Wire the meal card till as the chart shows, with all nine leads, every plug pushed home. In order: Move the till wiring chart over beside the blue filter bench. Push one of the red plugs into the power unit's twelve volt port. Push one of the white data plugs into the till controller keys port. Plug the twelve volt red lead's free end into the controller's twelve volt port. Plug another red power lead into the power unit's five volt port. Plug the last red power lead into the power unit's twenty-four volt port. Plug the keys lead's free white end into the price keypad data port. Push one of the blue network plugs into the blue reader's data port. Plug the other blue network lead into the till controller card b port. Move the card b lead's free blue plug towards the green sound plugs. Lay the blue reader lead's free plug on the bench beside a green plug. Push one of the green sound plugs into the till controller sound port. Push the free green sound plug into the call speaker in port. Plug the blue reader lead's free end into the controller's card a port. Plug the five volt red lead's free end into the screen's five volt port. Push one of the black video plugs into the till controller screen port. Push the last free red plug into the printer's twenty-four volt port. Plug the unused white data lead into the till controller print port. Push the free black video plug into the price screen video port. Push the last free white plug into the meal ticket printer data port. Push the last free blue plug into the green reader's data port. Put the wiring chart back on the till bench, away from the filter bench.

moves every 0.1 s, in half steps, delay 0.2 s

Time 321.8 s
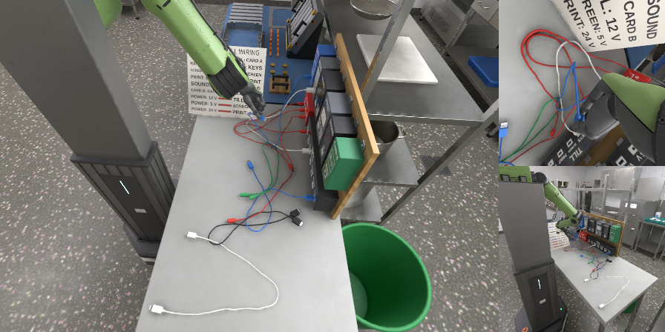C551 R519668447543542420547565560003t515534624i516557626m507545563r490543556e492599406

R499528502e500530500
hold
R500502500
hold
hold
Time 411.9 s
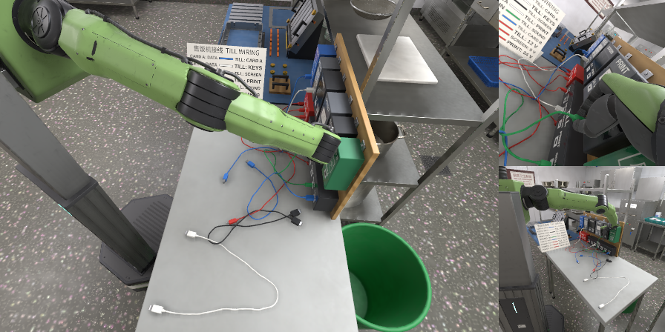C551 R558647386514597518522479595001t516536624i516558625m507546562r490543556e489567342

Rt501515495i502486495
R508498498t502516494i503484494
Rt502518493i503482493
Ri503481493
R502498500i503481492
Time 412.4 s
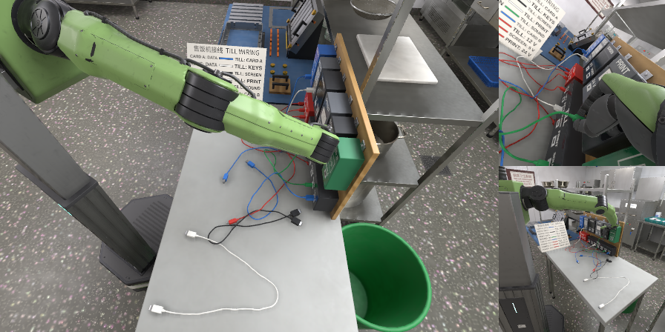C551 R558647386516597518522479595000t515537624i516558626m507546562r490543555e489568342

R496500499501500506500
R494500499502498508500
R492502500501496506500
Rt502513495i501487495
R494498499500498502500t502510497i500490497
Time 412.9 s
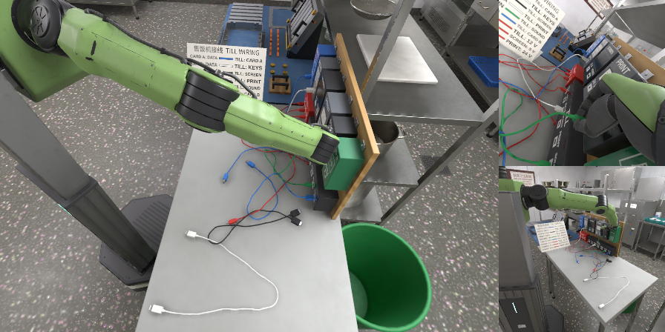C551 R558647386513597519522479595000t515537624i517558625m507546562r490543556e489568342

Rt502508498i500492498
hold
hold
hold
hold
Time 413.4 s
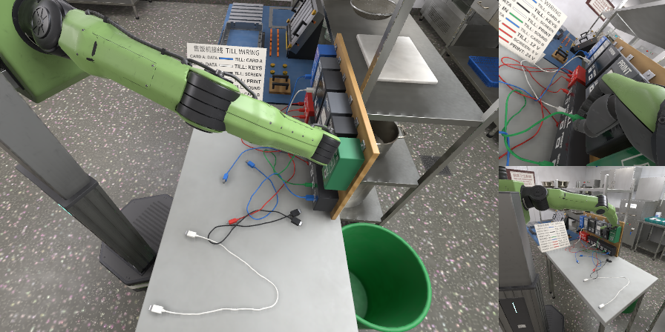C551 R557647386512597519521478595001t516536624i516559626m507546562r490543556e489568342

R500498500
hold
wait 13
Rt500508497i501491497
hold
R500496500500500502500
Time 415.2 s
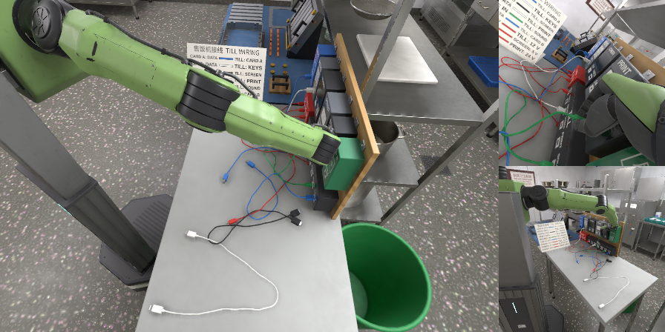C551 R557647386512597519521479595001t516536624i516559626m507546562r490543556e489568342

R502494498
R504496499500502498500
R508498500497502497500
R508500500497504497500
R508500500499504496500t502510497
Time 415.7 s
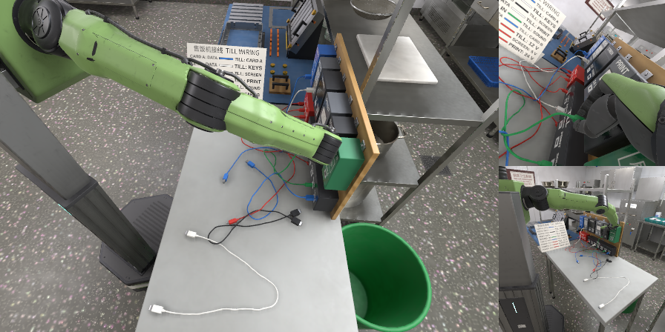C551 R557647386512597519522479595001t515536624i516558626m507546562r490543556e489567342

R508498498t502512496i502489496
Rt502514495i502487495
Rt502515494i503485494
Rt502517494i503483494
Rt502519493i503482492
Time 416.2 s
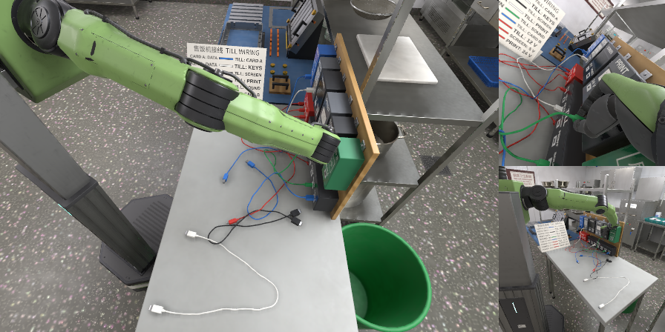C551 R558647386515597518522479595000t515536624i516558626m507546562r490543555e489568342

hold
hold
hold
hold
hold
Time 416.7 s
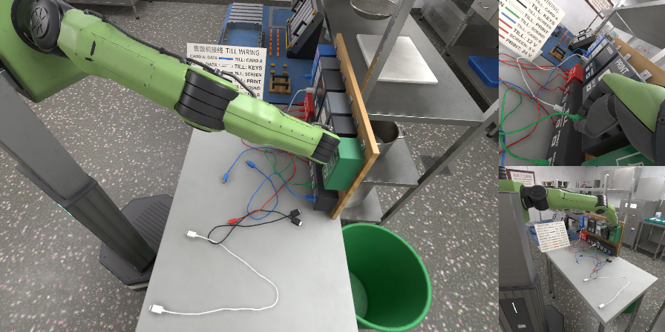C551 R558647386515597518522479595000t515537624i516558625m507546562r490543555e489568342

R502500500501500504500
R498500498
R494500499501498506500
R492502500501498506500
hold
R496502501t502513496i502488496
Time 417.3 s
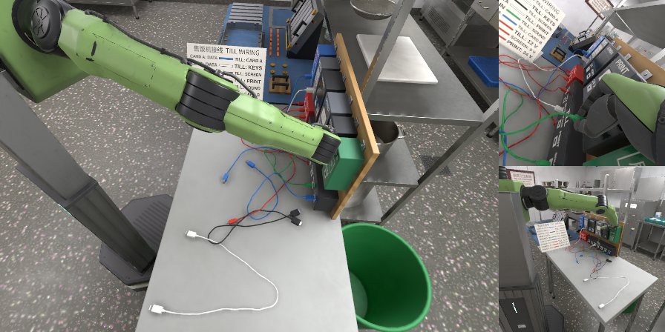C551 R557647386513597519521479595000t515537624i516558625m507546562r490543556e489568342

Rt502508498i501493498
R498500500
hold
hold
hold
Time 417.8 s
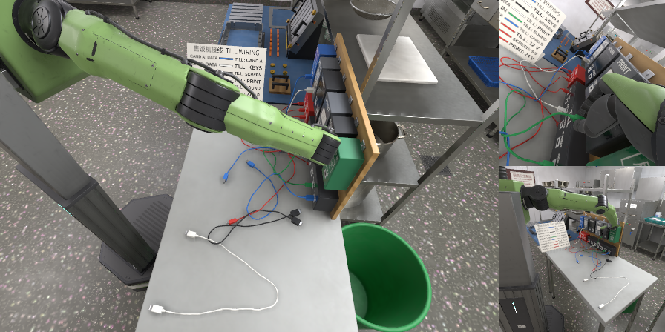C551 R557647386512597519522479595001t515536624i516559626m507546562r490543556e489568342

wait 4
R500498500
hold
R504498499500500498500
R508498500497502497500
R510500500497504497500
R508500500499504496500t501509497i501491497
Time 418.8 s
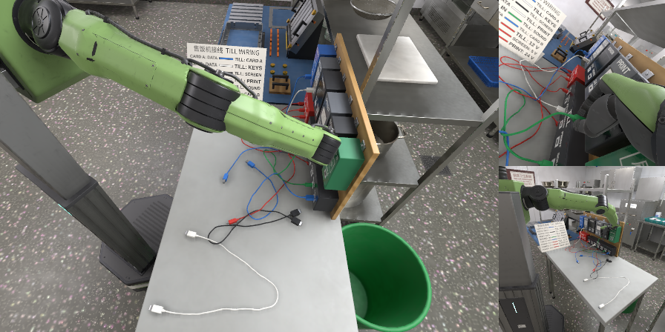C551 R558647386513597518522479595001t515536624i516559626m507546562r490543556e489567342

Rt502511496i502489496
R508498498t502513495i502487495
R508498498t502515495i503485495
Rt502517494i503484494
Rt502519493i503482493
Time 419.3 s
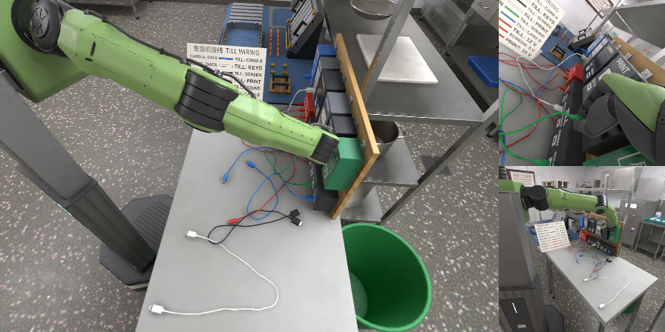C551 R558647386516597518522479595000t515536624i516558625m507546562r490543555e489568342

hold
Rt503518493i503481492
hold
hold
hold
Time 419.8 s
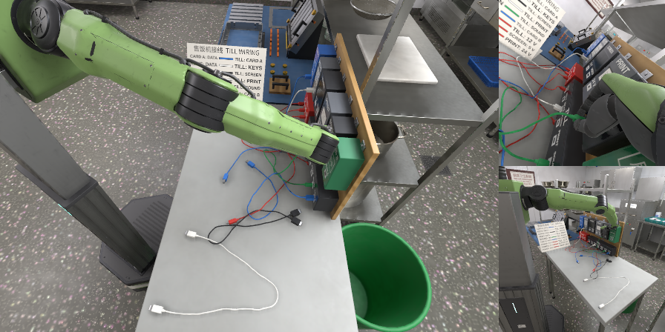C551 R558647386516597518522479595000t515537624i517558625m507546562r490543555e489568342

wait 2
R502500500501500504500
R498500498501498506500
R494500499
R492502500501498506500
R492502502
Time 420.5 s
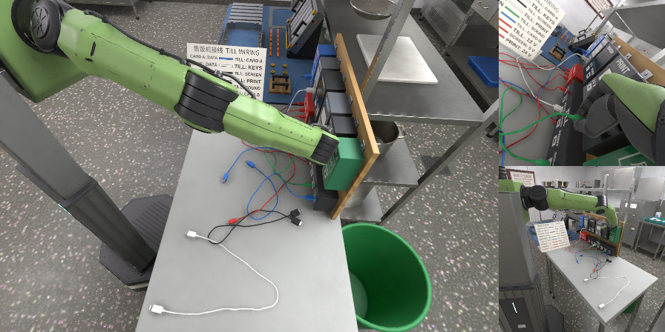C551 R558647386514597519522479595000t515537624i517558625m507546562r490543556e489568342

Rt503513496i501488496
R498500500t502508498i500493498
hold
hold
Rt502508497i501491497
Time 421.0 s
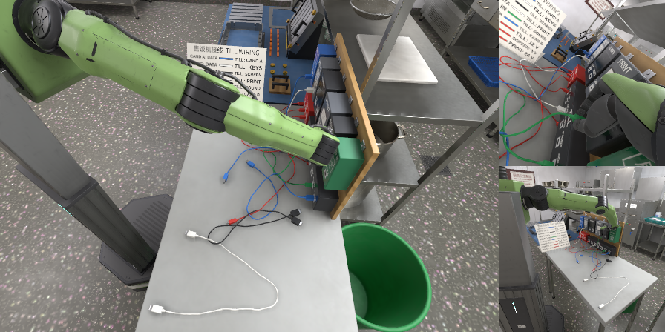C551 R557648386512597519522479595001t516537624i516559626m507546562r490543556e489568342

hold
hold
hold
hold
hold
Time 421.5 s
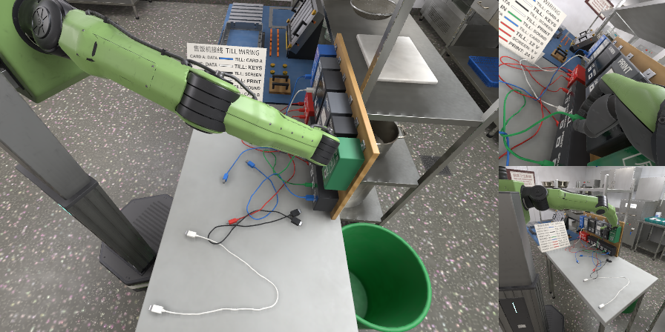C551 R557648386512597519522479595001t516536624i516558626m507546562r490543556e489568342

hold
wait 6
Rt500508497
hold
hold
R500496500
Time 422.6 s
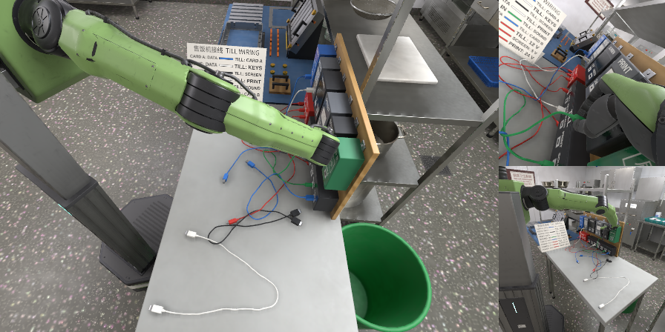C551 R557648386512597519522479595001t516536624i516558626m507546562r490543556e489568342

R500492500500498500500
R504494499500500498500
R508498500497504497500
R510500500497504497500
R508498500499504496500t501509498i501491497
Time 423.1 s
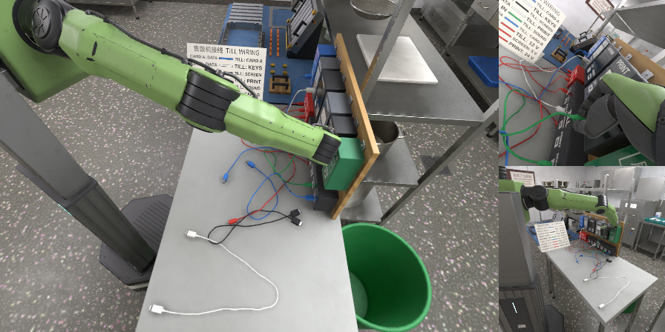C551 R557647386513597519522479595001t515536623i516558626m507546562r490543556e489568342

R508498498t501511497i502489496
R508498498t501513496i502487495
Rt502515495i503485495
Rt502517494i503484494
Rt502519493i503482493
